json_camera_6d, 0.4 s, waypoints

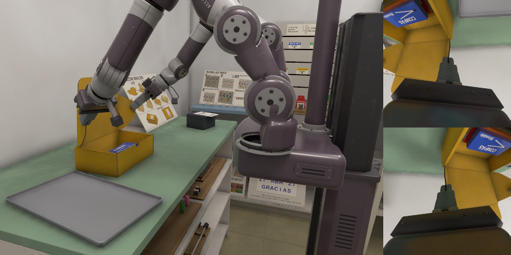R -222 -85 1066, -77 63 7, 15 29 -94, 2. L -313 -23 809, -56 49 67, -72 12 -69, 2. Base. Camera 1161, 2 -97 -24
{"right": {"position": [-0.222, -0.085, 1.066], "rotation": [0.619, 0.716, 0.322, 0.153, 0.293, -0.944], "gripper": 0.002}, "left": {"position": [-0.313, -0.023, 0.809], "rotation": [0.420, 0.862, -0.285, -0.716, 0.122, -0.687], "gripper": 0.002}, "base": [0.000, 0.000, 0.000]}

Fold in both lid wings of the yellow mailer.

{"right": {"position": [-0.212, -0.072, 1.045], "rotation": [0.561, 0.816, 0.143, -0.148, 0.269, -0.952], "gripper": 0.000}, "left": {"position": [-0.291, -0.019, 0.822], "rotation": [0.489, 0.869, -0.076, -0.470, 0.189, -0.862], "gripper": 0.000}, "base": [0.000, 0.000, 0.000]}
